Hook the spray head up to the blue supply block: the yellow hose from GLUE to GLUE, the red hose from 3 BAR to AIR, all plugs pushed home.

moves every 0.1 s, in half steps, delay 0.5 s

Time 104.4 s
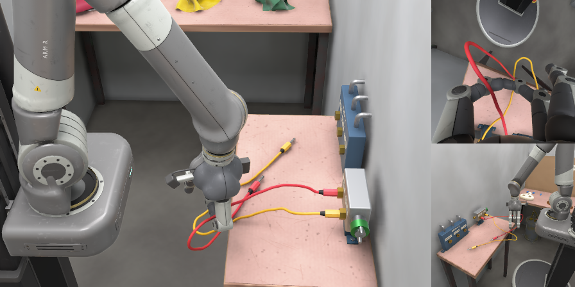C540 R490716449491599505472493596000t500490659i530594676m500506662r470594676e438568447

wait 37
R501502506
R504504513502502498500
R508508524502504498500
R509510534504504499500
R512512540504504499500
R514514541505506497500
R512514540507506497500
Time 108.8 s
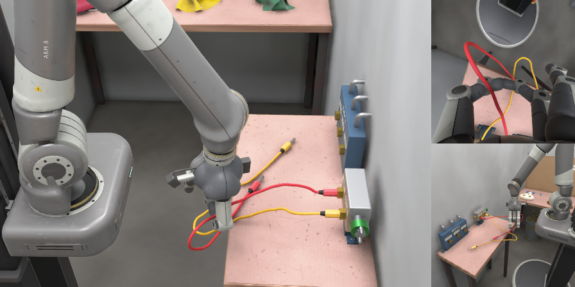C540 R491716450491599505472493596000t500490659i530594676m500506662r470594676e438568447

R512516538507506497500
R515518535505506495500
R517520531505504495500
R517520531505504495500
R518520529505506495500
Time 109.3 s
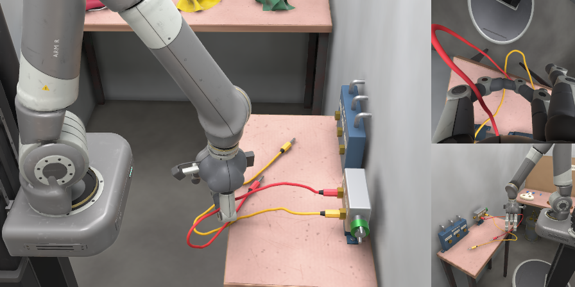C540 R494720460493599509477490597000t500490659i530594676m500506662r470594676e444569450

R518520529505504493500
R516518527505504493500
R511512518
R506508511503502496500e509504509
R503504507e503502507
